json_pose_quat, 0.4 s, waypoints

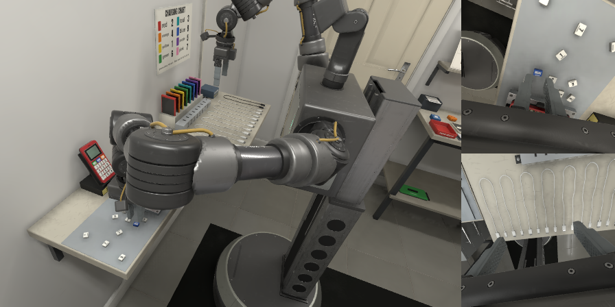R 421 -177 277, 0 0 -100, 0 -100 0, 110. L 499 358 38, 0 -1 -100, 100 3 0, 20. Base. Camera 208 790 645, 10 -80 -59, -97 -22 14
{"right": {"position": [0.421, -0.177, 0.277], "rotation": [0.000, 1.000, 0.000, 0.000], "gripper": 0.110}, "left": {"position": [0.499, 0.358, 0.038], "rotation": [0.002, 0.695, 0.719, -0.001], "gripper": 0.020}, "base": [0.000, 0.000, 0.000]}

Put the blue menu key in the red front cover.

{"right": {"position": [0.422, -0.179, 0.277]}, "left": {"position": [0.498, 0.363, 0.026], "rotation": [0.002, 0.692, 0.722, -0.001]}}
